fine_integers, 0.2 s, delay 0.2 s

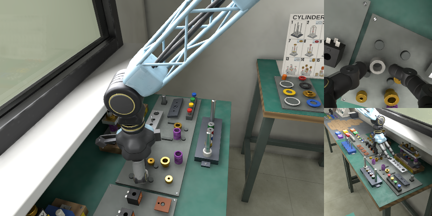R 867 184 35, 1 -3 -100, 49 -87 3, 35, tips 0 -30 176, 30 124 157, 0 28 178, -30 124 158. Camera 611 511 561, 37 -71 -60, -90 -42 -7
86693,18392,3458,30071,7819,68,3481,0,-3025,17615,3035,12432,15725,0,2786,17830,-3034,12355,15809

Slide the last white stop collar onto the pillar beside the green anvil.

86680,18343,2471,30070,7819,89,2296,0,-2425,17615,3034,12423,15735,0,2186,17830,-3034,12459,15746
